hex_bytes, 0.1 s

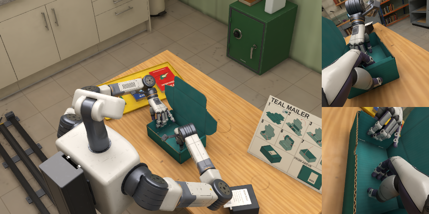R 0 1482 1322, 0 100 1, -20 -1 98, 30, tips 15 23 124, 21 68 126, 4 69 125, -12 70 121, -27 72 109. L -114 1454 1438, -6 91 -41, -61 29 74, 13, tips 16 -33 126, 22 -61 126, 3 -61 125, -13 -60 120, -37 -122 87. Base. Camera 1500, -4 68 73, 100 6 0

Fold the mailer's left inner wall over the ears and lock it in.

800800800800800800B428008008008008008008008008008008008008008008007F280482785186A818FEF800800800800800800800800800800800800800800800800800800
